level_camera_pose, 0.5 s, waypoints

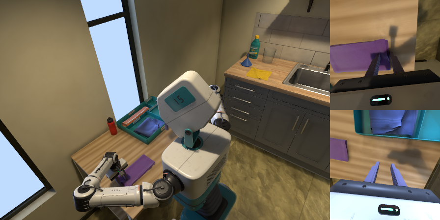R -38 990 1064, -3 100 -4, 66 5 75, 43. L -346 1116 714, 5 100 7, -65 8 -75, 37. Base. Camera 1132, -4 62 79, 100 7 0
R490748516497600496566505575043 L413779428505600507435508425037 B500500500

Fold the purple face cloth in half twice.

L413780428504600506435507425032
